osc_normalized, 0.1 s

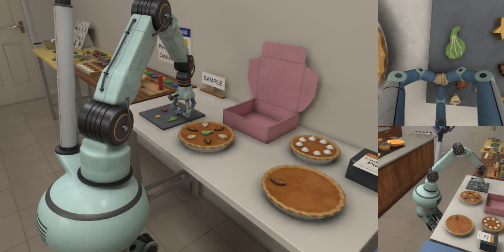R 437 240 27, 1 1 -100, 38 93 1, 24, tips 0 -21 132, 17 10 132, -18 10 132. Base. Camera -281 -710 564, 55 71 -45, 79 -62 -1

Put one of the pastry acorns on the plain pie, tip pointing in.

[-0.003, -0.033, 0.054, 0.000, 0.000, -0.014, 0.87, 0.000, 0.000, 0.000, 0.000, 0.000, 0.000, 0.000, 0.000, 0.000, 0.000, 0.000, 0.000]
